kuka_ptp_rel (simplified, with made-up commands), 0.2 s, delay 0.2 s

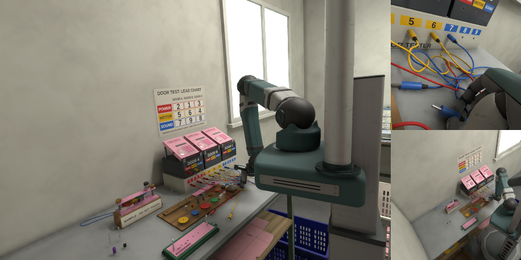R joints 43 65 129 -58 29, 388 -264 -4, 33 10 -94, 41 -91 5, 1, tips 18 34 106, 19 57 107, 6 44 66. Torso joints 721. Camera -76 733 527, 58 -79 -18, -81 -57 -10

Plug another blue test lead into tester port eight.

PTP_REL {A1 0.19, A2 0.78, A3 -0.07, A4 -1.59, A5 2.64}
GRIP(0.0)
